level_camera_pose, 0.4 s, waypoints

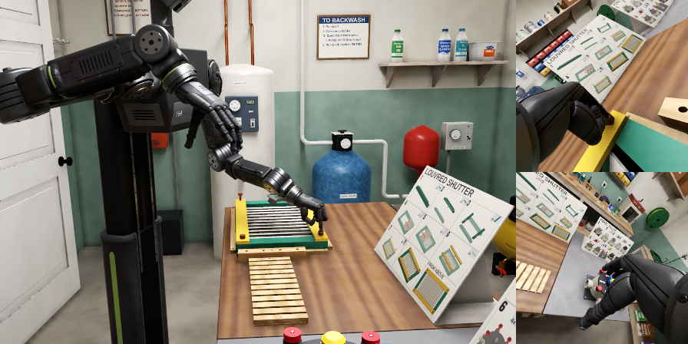R -86 126 818, 0 100 0, 95 0 -33, 81, tips 13 -10 103, 18 89 104, 3 90 105, -11 90 102, -24 88 86. L 180 470 1311, 30 94 -15, -84 34 42, 0, tips 18 -37 68, 14 -45 106, 5 -37 62, -8 -34 56, -19 -32 50. Base. Camera 539, 0 21 98, 100 2 0
R479531454500600500595500467081t500500500i500500500m500500500r500500500l500500500 L545617578530594485416534542000t500500500i500500500m500500500r500500500l500500500 B500500500

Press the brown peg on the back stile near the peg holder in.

R479532454500600500595500467081 L545620578529595486415532543000i501508498
